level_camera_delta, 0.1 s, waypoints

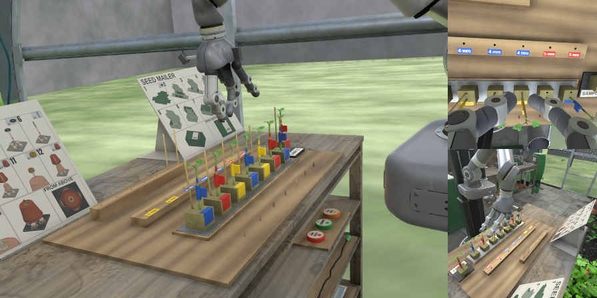R -12 186 1047, 7 99 9, 48 -12 87, 14, tips 0 -20 176, 30 124 157, 0 18 178, -30 122 159. Camera 381, -2 26 96, 100 8 0

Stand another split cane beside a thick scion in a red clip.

R450504514500500502501t500500501i500500500m500501501r500504496
